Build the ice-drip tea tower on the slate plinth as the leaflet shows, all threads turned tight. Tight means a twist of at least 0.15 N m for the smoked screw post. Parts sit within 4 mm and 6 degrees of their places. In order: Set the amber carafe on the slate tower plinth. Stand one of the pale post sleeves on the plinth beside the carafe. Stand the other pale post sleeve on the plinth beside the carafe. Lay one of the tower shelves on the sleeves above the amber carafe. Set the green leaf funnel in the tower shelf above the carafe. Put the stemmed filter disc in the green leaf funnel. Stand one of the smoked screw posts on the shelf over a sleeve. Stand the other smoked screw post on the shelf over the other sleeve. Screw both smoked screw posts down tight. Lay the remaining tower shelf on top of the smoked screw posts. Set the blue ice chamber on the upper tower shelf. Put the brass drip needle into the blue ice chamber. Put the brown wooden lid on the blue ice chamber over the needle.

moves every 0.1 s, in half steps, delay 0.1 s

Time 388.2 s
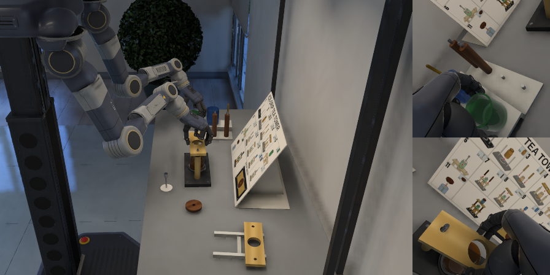C530 R497697589501600498600499506052t515513624i524580625m506580625r490543556l478542551e442655515 L491713676500600500411500546068t515495624i524412625m506412625r490460566l479461559e426658629

R497500497
hold
hold
hold
Rt501529494i499486498m500486497
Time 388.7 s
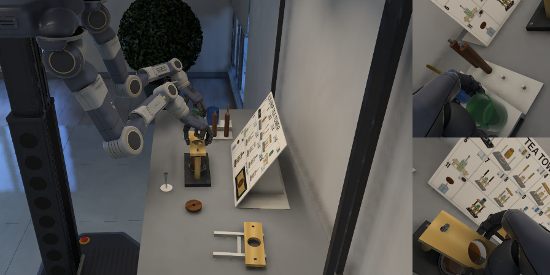C530 R497697589501600498600499506052t515513624i524580625m506580625r490543556l478542551e442655515 L491713676500600500411500546068t515495624i524412625m506412625r490460566l479461559e426658629

R500502497
R497504497
hold
R494504498
R495504496499500502500
R497504495
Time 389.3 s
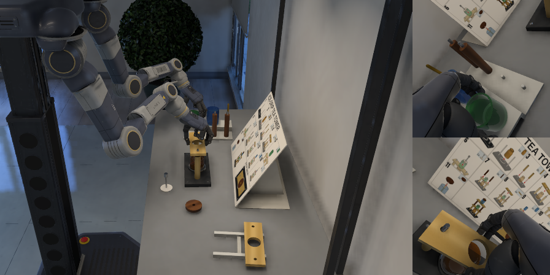C530 R497698589500600498600500505052t515513624i524580625m506580625r490543556l478542551e442655515 L491713676500600500411500546068t515495624i524412625m506412625r490460566l479461559e426658629

hold
R500498497
R500498500
R499498502
R497500500
